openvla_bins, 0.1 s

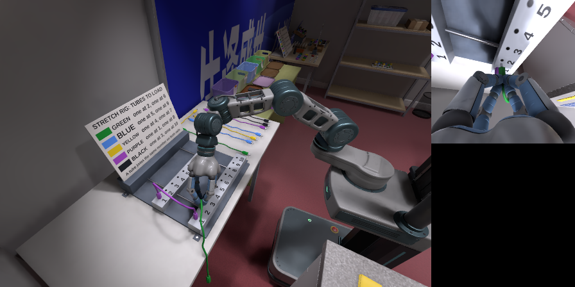R -48 192 690, -9 98 20, 60 21 -77, 5, tips 0 -11 157, 9 0 159, 0 13 160, -14 0 159. Base. Camera 1515, 1 -75 -66

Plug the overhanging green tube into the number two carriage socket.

128 131 128 128 128 128 0 128 128 128 128 128 128 128 128 128 128 128 128 128 128 128
